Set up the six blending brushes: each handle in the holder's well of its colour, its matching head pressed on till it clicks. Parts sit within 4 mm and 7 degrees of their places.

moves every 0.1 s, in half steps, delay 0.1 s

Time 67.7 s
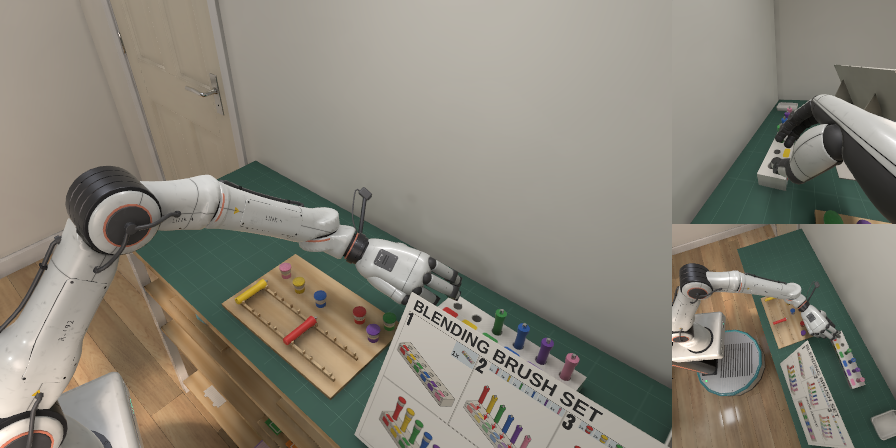C538 R548683433564574522561469427030t521541677i533592678m509592678r486558594l470555585e419592383

R461494511487464511500
R459494510487464511500
R459492510487464511500
R459492510488462510500
R461492511491460509500
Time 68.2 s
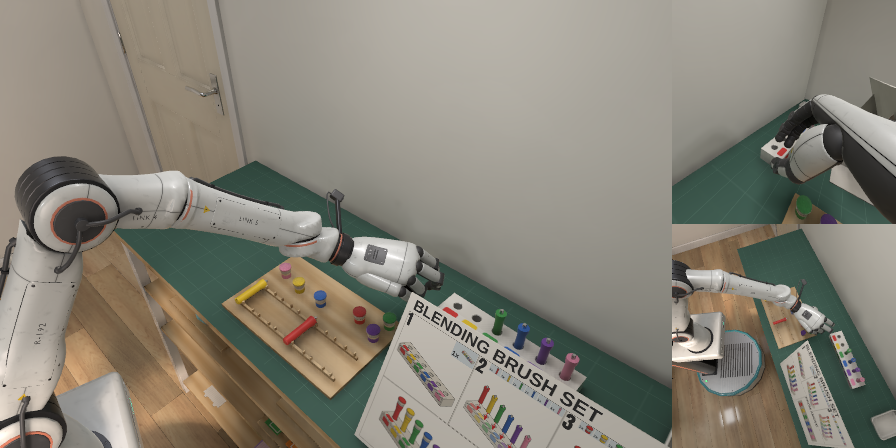C538 R536683437547583530584469456030t521541677i533592678m509592678r486558594l470555585e411583374

R459492510491462509500
R459492510491462509500
R459492510492460507500
R460492509492462507500
R457492509494462508500
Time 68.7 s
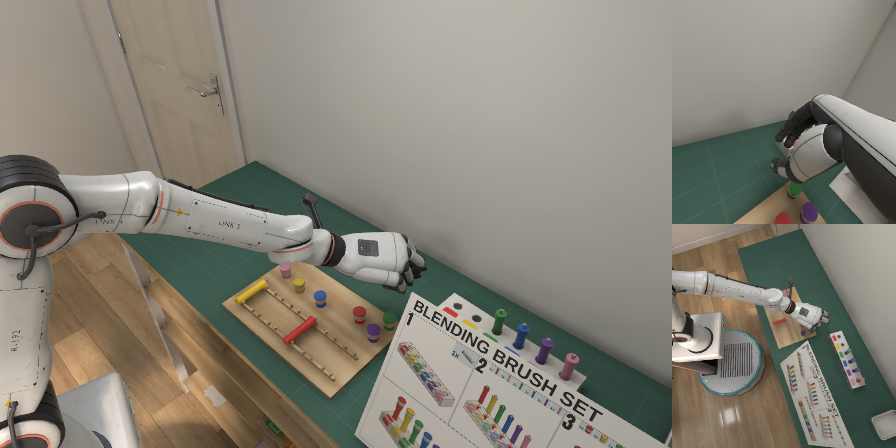C538 R523681441528589536596473493030t521541677i533592678m509592678r486558594l470555585e404577365

R455494508494460508500
R456494507494462508500
R455494508492460507500
R453496508492460507500
R454498506494462508500
